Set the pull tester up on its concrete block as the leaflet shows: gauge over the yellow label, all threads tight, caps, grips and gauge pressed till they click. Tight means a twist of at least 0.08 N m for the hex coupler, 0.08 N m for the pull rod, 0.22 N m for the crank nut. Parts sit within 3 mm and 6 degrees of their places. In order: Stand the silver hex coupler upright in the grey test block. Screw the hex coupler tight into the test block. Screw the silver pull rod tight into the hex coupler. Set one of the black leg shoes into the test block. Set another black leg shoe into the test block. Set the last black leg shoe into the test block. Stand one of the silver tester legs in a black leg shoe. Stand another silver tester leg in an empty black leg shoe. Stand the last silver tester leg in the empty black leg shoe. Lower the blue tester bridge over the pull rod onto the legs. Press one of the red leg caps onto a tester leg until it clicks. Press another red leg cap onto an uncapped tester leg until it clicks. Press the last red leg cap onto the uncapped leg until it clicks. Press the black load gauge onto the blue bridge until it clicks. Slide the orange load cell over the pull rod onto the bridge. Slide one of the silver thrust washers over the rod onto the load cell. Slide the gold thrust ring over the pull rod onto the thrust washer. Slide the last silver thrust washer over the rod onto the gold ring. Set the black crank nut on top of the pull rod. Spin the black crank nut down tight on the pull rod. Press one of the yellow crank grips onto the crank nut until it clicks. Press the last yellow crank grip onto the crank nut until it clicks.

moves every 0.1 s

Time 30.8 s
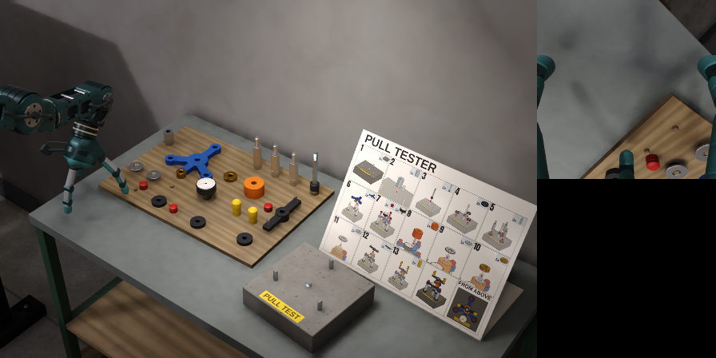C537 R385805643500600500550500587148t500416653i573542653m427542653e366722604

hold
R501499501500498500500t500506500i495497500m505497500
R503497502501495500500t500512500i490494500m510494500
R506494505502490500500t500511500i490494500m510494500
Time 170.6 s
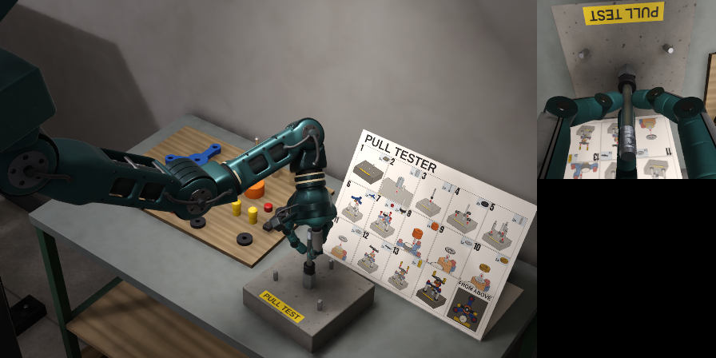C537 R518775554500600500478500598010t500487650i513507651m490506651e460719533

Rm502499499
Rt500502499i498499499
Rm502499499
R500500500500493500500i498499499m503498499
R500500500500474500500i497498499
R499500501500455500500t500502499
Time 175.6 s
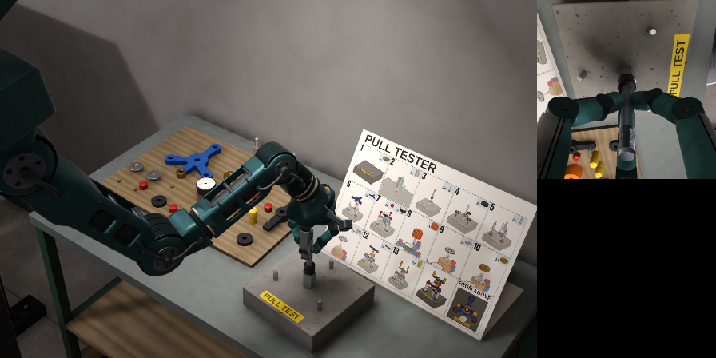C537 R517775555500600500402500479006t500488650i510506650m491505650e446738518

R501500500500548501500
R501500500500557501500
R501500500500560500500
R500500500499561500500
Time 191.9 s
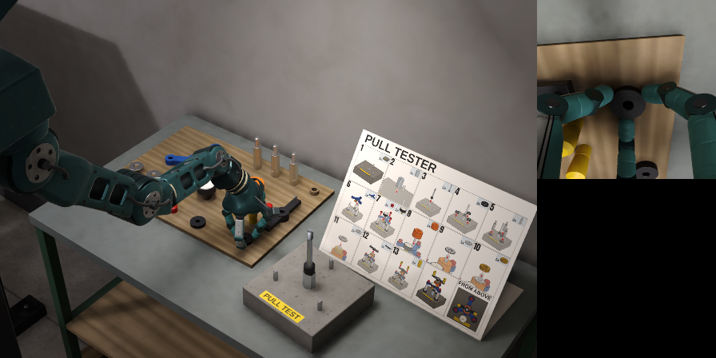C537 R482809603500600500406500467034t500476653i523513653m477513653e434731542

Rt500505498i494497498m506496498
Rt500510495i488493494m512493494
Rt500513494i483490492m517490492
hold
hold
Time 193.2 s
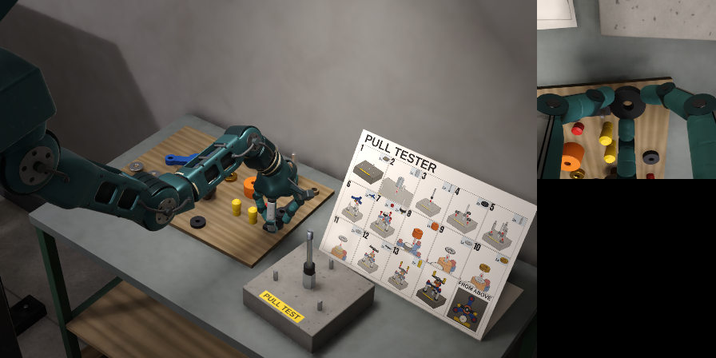C537 R502789594500600500405500469031t500477652i521512652m479512652e442730538

R542472476
R537474477
R528480482
R519486487500501499500
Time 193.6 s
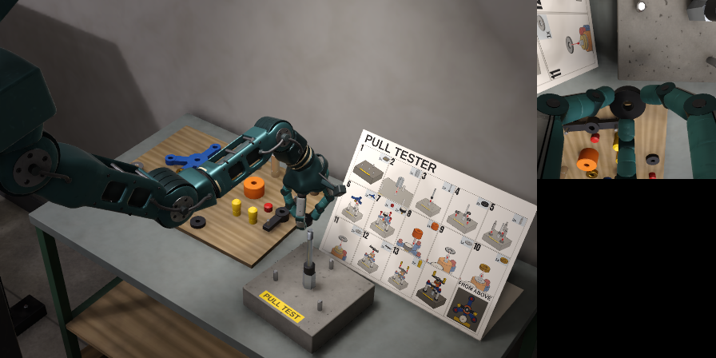C537 R516779585500600500405500470031t500477652i521512652m479512652e451726535

R509493494
hold
hold
hold
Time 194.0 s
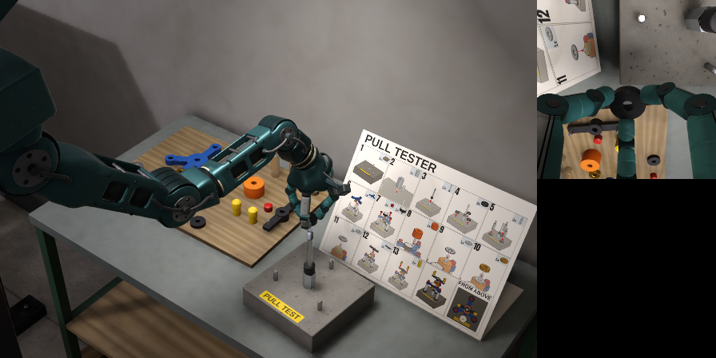C537 R518778584501600500404501471031t500477652i521512652m479512652e452725535

R500500500
R500502499
R500509500e501508500
R500517500e501516500
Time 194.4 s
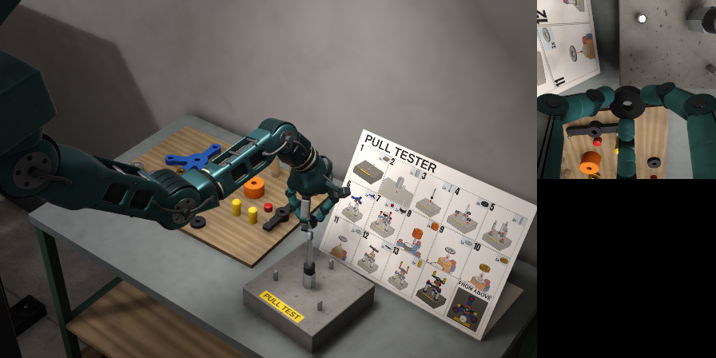C537 R518781584501600500404501471031t500477652i521512652m479512652e452726535

R500520500e501521500
R500516500e501519500
R500509500e501512500
hold
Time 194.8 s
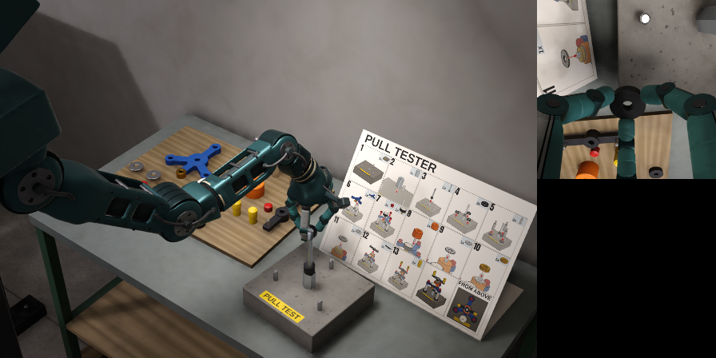C537 R518787584501600500404501471031t500477652i521512652m479512652e452734535

hold
hold
hold
R499491500
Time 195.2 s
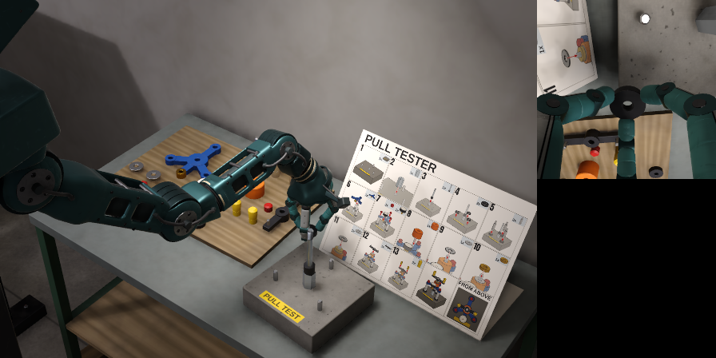C537 R518786584501600500404501471031t500477652i521512652m479512652e452734535

R500479500
R502464498
R505455492500502501500
R516461478500505501500
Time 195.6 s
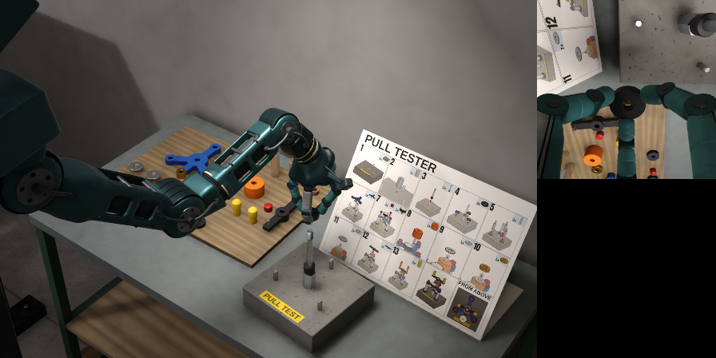C537 R520771582501600501404501472031t500477652i521512652m479512652e454732535

R526478465499508501500
R526505462499509501500
R520525469500508501500
R510532482
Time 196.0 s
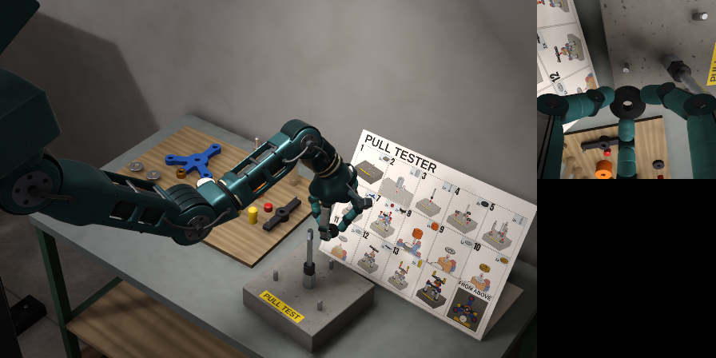C537 R528773569499600500401499483031t500477652i521512652m479512652e459731530

R503525494
R499514500
R499505501
hold
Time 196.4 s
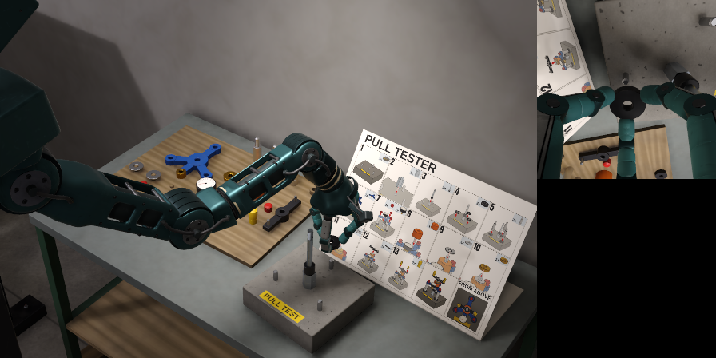C537 R529780568499600500401499484031t500477652i521512652m479512652e458732528

hold
hold
hold
R500508500
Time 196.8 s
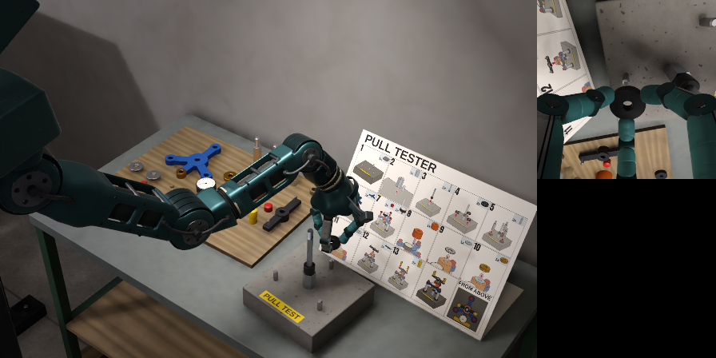C537 R529780568499600500401499484031t500477652i521512652m479512652e458732528

R501516500501500500500
R502520499
R502518499502500500500
R501515499
